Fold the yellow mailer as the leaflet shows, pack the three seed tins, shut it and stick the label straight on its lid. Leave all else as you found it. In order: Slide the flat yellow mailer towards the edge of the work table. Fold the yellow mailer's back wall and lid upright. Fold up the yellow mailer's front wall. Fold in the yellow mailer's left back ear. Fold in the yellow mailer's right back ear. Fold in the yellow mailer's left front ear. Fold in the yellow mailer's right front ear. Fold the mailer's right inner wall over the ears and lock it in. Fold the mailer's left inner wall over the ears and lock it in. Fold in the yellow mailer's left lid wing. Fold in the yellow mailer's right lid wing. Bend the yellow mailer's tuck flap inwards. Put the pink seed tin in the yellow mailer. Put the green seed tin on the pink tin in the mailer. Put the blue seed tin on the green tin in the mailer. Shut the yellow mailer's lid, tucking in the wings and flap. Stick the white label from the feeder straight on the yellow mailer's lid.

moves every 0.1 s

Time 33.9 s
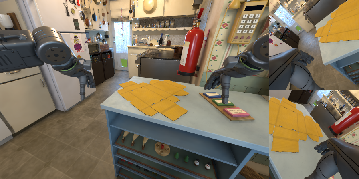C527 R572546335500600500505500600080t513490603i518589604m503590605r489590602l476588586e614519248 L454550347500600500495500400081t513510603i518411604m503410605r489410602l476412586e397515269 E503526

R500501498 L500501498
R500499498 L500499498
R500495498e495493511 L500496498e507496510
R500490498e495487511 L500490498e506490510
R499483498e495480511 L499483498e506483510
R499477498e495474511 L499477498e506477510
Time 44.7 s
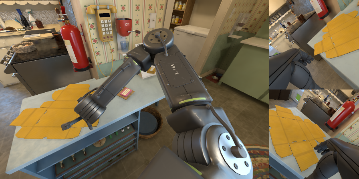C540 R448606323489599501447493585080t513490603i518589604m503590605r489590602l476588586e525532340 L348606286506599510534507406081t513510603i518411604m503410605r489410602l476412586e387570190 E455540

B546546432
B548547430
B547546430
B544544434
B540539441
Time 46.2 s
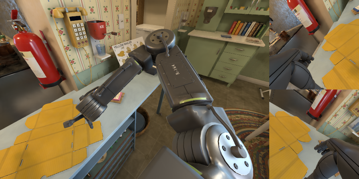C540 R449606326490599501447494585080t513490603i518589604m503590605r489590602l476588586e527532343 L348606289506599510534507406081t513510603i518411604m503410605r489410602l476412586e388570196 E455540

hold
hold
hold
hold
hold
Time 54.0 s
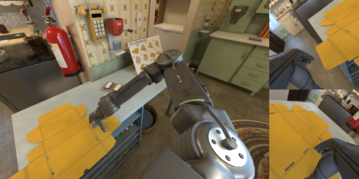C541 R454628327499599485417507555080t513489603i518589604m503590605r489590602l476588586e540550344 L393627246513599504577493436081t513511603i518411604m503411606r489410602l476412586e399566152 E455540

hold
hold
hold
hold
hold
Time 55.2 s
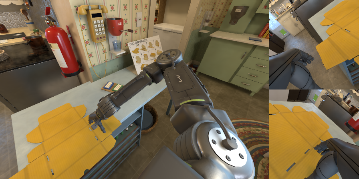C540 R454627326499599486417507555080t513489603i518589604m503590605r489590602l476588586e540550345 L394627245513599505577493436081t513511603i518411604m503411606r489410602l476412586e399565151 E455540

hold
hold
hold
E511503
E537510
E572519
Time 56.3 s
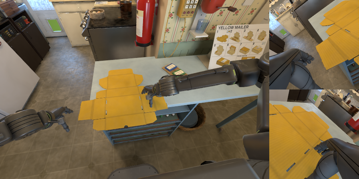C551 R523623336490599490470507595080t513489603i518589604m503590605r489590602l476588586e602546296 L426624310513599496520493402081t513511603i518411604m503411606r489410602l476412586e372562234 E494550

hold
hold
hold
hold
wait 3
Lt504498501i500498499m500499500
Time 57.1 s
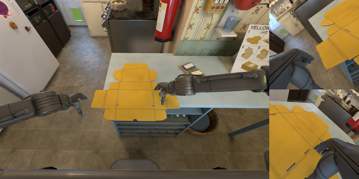C553 R534623333489599491480507598080t513489603i518589604m503590605r489590602l476588586e609546285 L435623318513599494509493401081t513511603i518411604m503411606r489410602l476412586e372562248 E500552

Lt528480501i501489495m500493499r500498499
Lt547454491i503481490m500484496r499490496l498497498
Lt544433474i504473480m500473489r497480490l495492494
Lt513426461m500470483r497477487l492486488
Lt489445468m500481488r497480485l492487488
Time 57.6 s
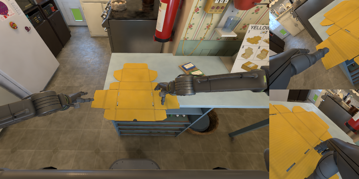C553 R534623333489599491480507598080t513489603i518589604m503590605r489590602l476588586e609546285 L435623318513599494509493401038t565433573i521385588m503378592r487387591l470402578e372562248 E500552

Lm500491492
Lt490490494i501496496m501496495
Lt493496498i501496496r499498497l499499498
Rt504503501i500502499 Lm500498498
Rt528520501i501511495m500507499r500503499 Li500498497r500499499
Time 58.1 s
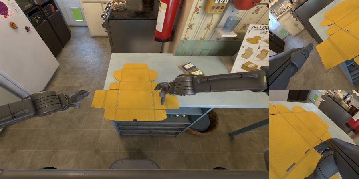C553 R534623333489599491480507598080t516491604i518589604m503590605r489590602l476588586e609546285 L435623318513599494509493401025t547413562i522381583m504371585r485379582l467398574e372562248 E500552

Rt548545491i503519490m500518496r499510496l498503498 Lt499499500i500498497l500500499
Rt544567474i504527480m500527490r497520490l495506496 Ll500500499
Rt513574461m501525487r497522487l492511491
Rt488555468m501517489l492512488 Ll499497497
Rm500511491r499508493l495508492
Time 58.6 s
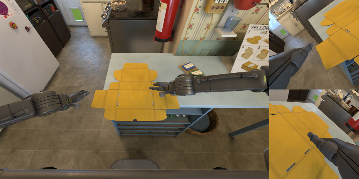C553 R534623333489599491480507598027t557580566i521616587m504624591r486615589l468599577e609546285 L435623318513599494509493401024t547413562i522381584m503371585r485378582l467399574e372562248 E500552

Rt487512494i501504496m500507493r499507493
Rt493505498i501504496r499506494l499503497
R506504504502497501500l500502498 L507503495502504500500
R515508516506491502500i500502497l500502498 L519507491504511500500
R524512527509485504500i500502497l500502498e509513492 L530511486507518499500
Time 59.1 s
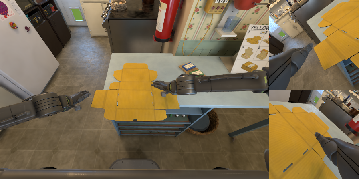C553 R536624336488599493476504597024t547587563i522619583m504629585r485622582l467603572e610546284 L438624317512599496504495400024t547413562i522381584m503371585r485378582l466397572e373562248 E500552

R530515533511481504500l499502498e507515493 L537513483508522499500
R533516536512479505500t501500500l499502498e501506499 L540514482509523499500
R533517537513479505500t500500499e492497509 L541515481509524499500
R532516537513479505500t501500500 L541515481510524499500
R534515539514480505500t497501500l500499501 L540515481509525498500
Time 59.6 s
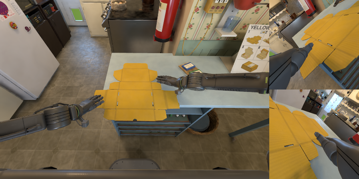C553 R548630350482598504450488586024t548587562i522619584m504629585r485622582l466605570e612548281 L452629311513599504473507404024t547413562i522381584m503371585r485378582l466397572e374568250 E500552

R535514540515480505500t495502500e466490534 L540515480510525498500
R535513540515480505500e467505533 L541515481509525498500
R534514538514479505500t499500500e468521531 L541515480509525499500
R533515536512478504500t502499500 L541515481509525499500
R532516533511479504500t503499500e467552527 L539515481509524499500
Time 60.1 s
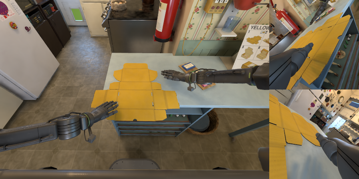C553 R561635367473595516431469565023t545588562i522619583m504629585r485622582l466603571e604549289 L468634305517598511443519420024t547413562i522381584m503371585r485378582l466397572e377576253 E500552

R530514531511480504500e463562523 L537514483509522499500
R526513525510483503500e459569521 L535514483508521499500
R520509515507488502500e462558515 L536513483508522499500
Re469541512 L535514483508522498500
R505502498 L527517487506516499500
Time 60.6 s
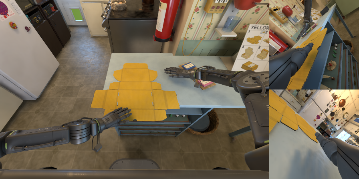C553 R568639376466592520421461547024t547587562i522619583m504629585r485622582l466603571e596565294 L481639299523596516424527442024t547413562i522381584m503371585r485378582l466397572e382585257 E500552

L516519491504510499500
L507520494
L502519496
L501517497
L500515498
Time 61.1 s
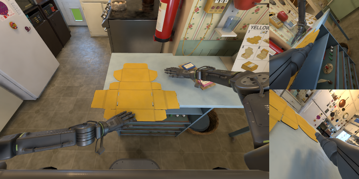C553 R569639377466592520421461547024t547587562i522619583m504629585r485622582l466603571e595566295 L484646298524596516420529447024t547413562i522381583m503371585r485378582l466397572e385590258 E500552

L500513499i500499498
L500512499i500500499
L500510499
R497499495 L501508499i500500499m500501501
R482500496500498501500 L500506499i500500499
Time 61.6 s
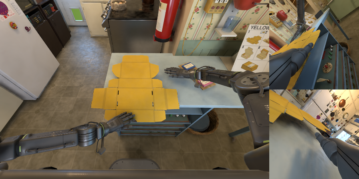C553 R568639377466592520421461547024t547587562i522619583m504629585r485622582l466603571e595566295 L484649298525595517420530447023t547413562i522383586m504371585r485378581l466397572e385591257 E500552

R466501497501497501500e477519511 Li501497496m500501501
R452502498501495502500e472522511 L500503498r499501502
R445503498501494502500 Lm500501501
R443502499501494502500 Lr499501501
R442502499502494503500 Lm500500501r499501501
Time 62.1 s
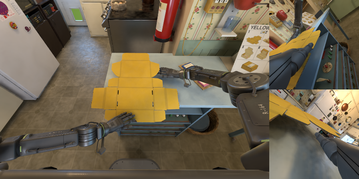C553 R550640378463591518419458541024t547587562i522619583m504629585r485622582l466603571e591569297 L484650298525595517420530447023t547413562i522382585m504372586r485378581l466397572e386592257 E500552

R442501499502494503500 Lm500499500
R444500498502494504500
R459500496 L501499497r499501501
R476499495501497502500i501500500 L501495496
Ri500500499 L501490495
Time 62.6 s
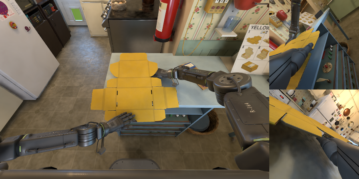C553 R534641379458589517418455535023t547587562i522619584m504629585r485622582l466603571e582572300 L484649298525596516420529447024t547413562i522382585m504371586r485378582l466397572e386591257 E500552

L501486494r500501500
Ri500500499 L501481494r501500500
Ri500503496 L502478496
L505478511500498500500e505491522
L510482529500495500500e512495533
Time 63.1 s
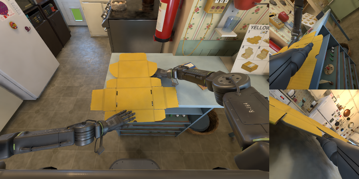C553 R533641379458589518418454534023t547587562i522618585m504629585r485622582l466603571e582572301 L485641299524596517421529446024t547413562i522382585m504371586r485378582l466397572e384589258 E500552

L514484544500493500500
L517486552500493500500
L518486554500493500500
L519487553500492500500
L523496542501490500500
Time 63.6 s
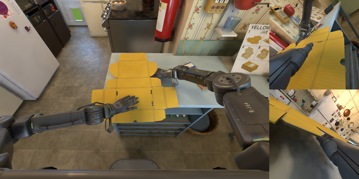C553 R533641379458589518418454534023t547587562i522618585m504629585r485622582l466603571e582572301 L491636319523596518427529439024t547413562i522382585m504371586r485378582l466397572e391589271 E500552

L526508529501489500500
L522519515
L514525506
L507528501
L502530498
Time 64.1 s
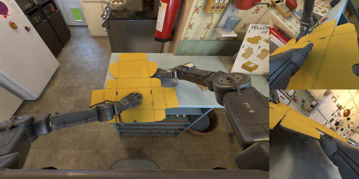C553 R533641379458589518418454534023t547587562i522618585m504629585r485622582l466603571e582572301 L497642325521595521432530433024t547413562i522382585m504370585r485377581l466397572e400596275 E500552

L501531498m500503503
Ri501503496 L500532497i500498497m500503503
L500527497m501503503
Li500501501m501504505
Ri500502497 Li501504504m502504505l501502502
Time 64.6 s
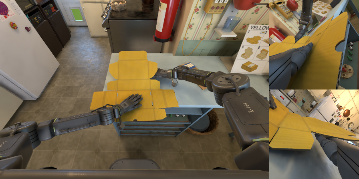C553 R533641380458589518418454534024t547587563i522619584m504629585r485622582l466603571e581573301 L497648326524594524433534434028t547412562i522376577m502367580r484375577l466395570e401601272 E500552

Ri500500499 L500514496496500504500i501504504m502507508r502505506l501502502
Rt500501499 Li501504504r502506507
Ri500500499 L500513496i501505505m502508509l500501501
R499498495t501501498i500503496 Lt500501502i501505505m502509510r502506507l501503503
R493493495499496499500 Li501506505m502509511r502508509l500502501
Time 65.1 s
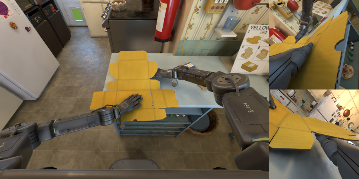C553 R533641380458589518418454534023t547587563i522617586m504629585r485622582l466603571e581573301 L497648326524594525433535434028t547412562i522376577m503367580r484375578l466396571e401601272 E500552

R486487495499491498500 Lm503509511r502508510l501503502
R485482492498487496500t500500499 Lt501501502m503510512r502509510l501503501
R488479488498486494500t501500499 L500513496i501507507m503511512r502508509l500502500
R492479483498487493500t501500499 Li501506507m502510511r502509510l500500499
R495480478499487493500t501500499 Lt500502503m502510512r502510511l500502502
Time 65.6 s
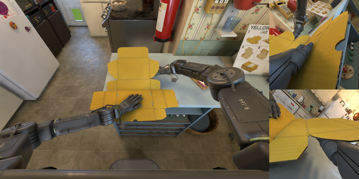C553 R529635378460591509411459522023t546588562i522618585m504629585r485622582l466603571e577569304 L498648326524594525433535434028t548413562i523377576m503367580r485375578l467396569e402601271 E500552

R495483474499486491500e494489504 Lt499501503i501506508m502513514l500502503
R495487472499485489500e493489504
R494491471499486488500t503499500e493491505 Li500507508m502514514r502511512l500502503
R493494471499486487500e492493504 Lt500502503i500507508r502512512
R493498471499488490500 Lt500502502i500507508m502514514r502512512l500502503
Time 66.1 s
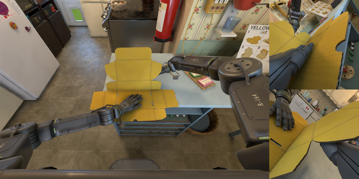C553 R527631369473596502404473505022t543589562i522618585m504629585r485622582l466603571e580560304 L498648326525594525434535434028t548413563i523378578m503368582r485376579l467397571e402601271 E500552

R492502471500489492500t505498500 Lt499501502i500508509r503513513
R494505472500492495500t506498500 Lt498501502l500500501
R496508473500495496500 Lm502514514l500501501
R498510476t507498500 L500514496496500503500t498500501i500508509r503514513l500501502
R499511476 L501514496498500501500t497500501m503515515l500502502
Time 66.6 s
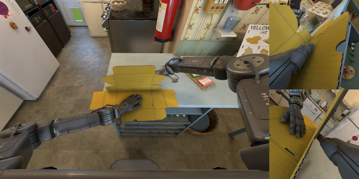C553 R524633359479598499402479497022t544589562i522618585m504629585r485622582l466603571e584556303 L498648326525593526434536434028t547414563i523378579m504369583r485377580l467397572e402602271 E500552

R500508474t506497501 L501513497500500499500i500509510r503514514
R501503471t506497501 L501512497501500498500t497499501i500508509m502516515r502514513e505503502
R501502469 L501511497501501498500t499499500m502516515l500502502e505503502
R501503470t507497500 L501511496501501499500t499499500l500502502e505502503
R502507473 L500510496t500500499i500507507l500501502
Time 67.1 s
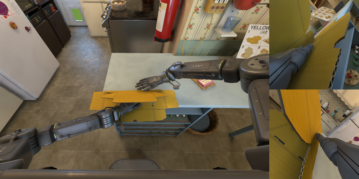C553 R524634349479598499402479497023t544588563i522618584m504629585r485622582l466603571e590554300 L498648327531590532436545437023t545413564i524381583m505373588r486381584l467399574e401604267 E500552

R501510477 L500510496498500501500t501500499i499506506
R501512483 L500510497t502500499r501510509l500498499
R500512488t512495501 Li498505505r501509508l500498497
R500511492t515494502i501502497
Rt518493502i502502497 Lm500511510r501508507
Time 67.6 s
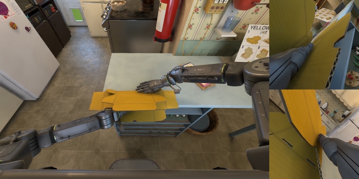C553 R525637345477597498403477499020t537591560i520620583m504629585r485622582l466603571e593555298 L498648327532589533437546438022t547413563i523382584m505374589r486381585l467398572e401605266 E500552

Rt519492503i503502497 Li498504504m500511509
Rt520491503 Lr500507506
Rt519491503i504501497 Li497504503m500511509r500506506
Rt520490504i504501497 Lm500509508r500506505
R499505495503498497500t521489504i504501497 Li497502502m500508507r500505505
Rt521489505i504501497
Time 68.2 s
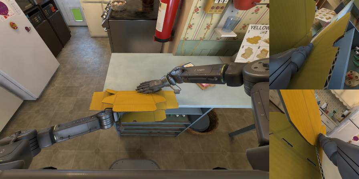C553 R525637345477597498403477499021t539591559i522620582m504629585r485622582l466603571e593556298 L498648326532589532437546438023t547413563i523381583m504373587r486380584l467397571e401605266 E500552

Rt521488506i504500497 Li498502502m500508507r500505505
Rt521488506 Lr500505505
R500506495 Li498502502m499508508
Rt520488505i500501499 Li498503503r500504504
Rt519487506i498502500 Lm499508508
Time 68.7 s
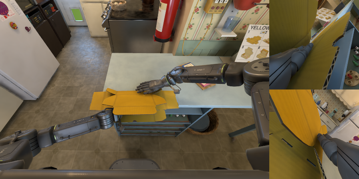C553 R524637345477597498403477499022t540590562i525621579m504629585r485622582l466603571e593555298 L499648326532589532436545438024t547413562i522380582m504372587r486379583l467397571e402605266 E500552

Rt520487506i497501501 Li498503503m499507507
Rt522486505i498499502 Lr499504504
hold
Rt522485504 Lr499503503
Rt523484504 Lm499507507
hold
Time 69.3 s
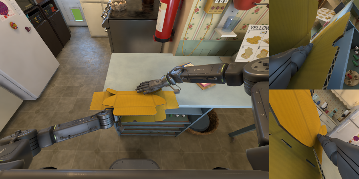C553 R524637345477597497403477500023t540589563i523621581m504629585r485622582l466603571e593555298 L499648326532589532436545438024t547413562i522380582m504372586r485379583l467397571e402605266 E500552

Rt525483504 Lm498506506
Rt525482504
Rt527481504 Li498503504r499503503
hold
Rt527480503 Li498502503
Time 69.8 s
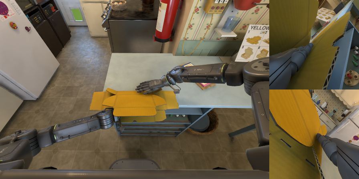C553 R524637346477597497403477500023t542589563i523621581m504629585r485622582l466603571e593555298 L499648326532589532436545438024t547413562i522380582m504372586r485379582l467397571e402605266 E500552

Rt526481504 Lr499502503
Rt527481503 Li499501502m498506506
Rt527481503
Rt525482503 Lr499502502
Lt499500500i499502502m497506506
Rt525482504 Li499503503r499503502
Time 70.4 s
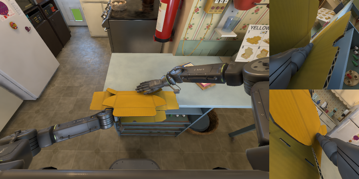C553 R524637346478597497403478500024t544588562i523621581m504629585r485622582l466603571e593555298 L499648326532589532436545438024t546412562i522380582m505372586r486379583l467397571e402605266 E500552

Rt525482503 Li499502502r499502501
Lm497505505
R502505497t526482503 Lt501501501i499501501m496505505
R502497508 Lm496504504r498501500
R504489522504499498500 Li500501500r498501500
R511486536503502499500t522483504 Lr498501499
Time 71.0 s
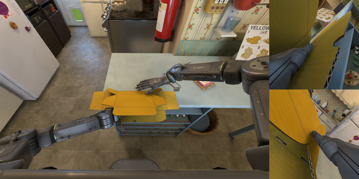C553 R525635349478598498402478499032t561580563i523621581m504629585r485622582l466603571e592554299 L499648326532589532436545438024t546413563i522380582m504372586r485379583l467397571e402605267 E500552

R519488544503506499500t513487503 Lt501500500i500501500r498500498
R530490543502508499500t505494502 Li500501500r498500497
R540490538502509499500t500499500 Lt500499500i500501499m496504504r498499497
R549493532502509499500t493504502 Lt501500500i500501499r499499496
R555497527502509499500t490506503 Li500500498r500498496
